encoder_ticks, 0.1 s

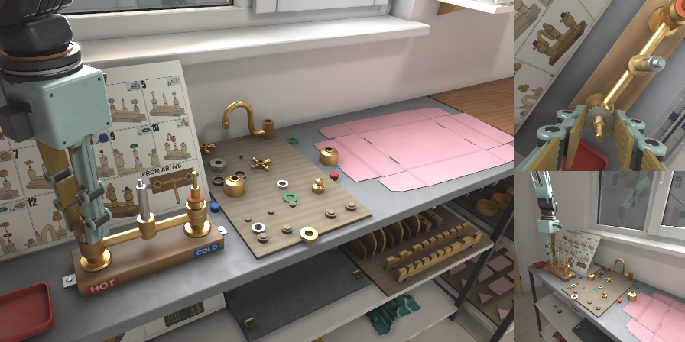R joints -47 54 92 0 34 108, 615 618 899, 0 0 -100, -88 -48 0, 37. Torso joints 231. Camera 109 617 1303, 71 -42 -56, -48 -87 5
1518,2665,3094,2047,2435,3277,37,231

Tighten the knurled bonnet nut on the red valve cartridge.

1518,2665,3095,2047,2435,3311,28,231
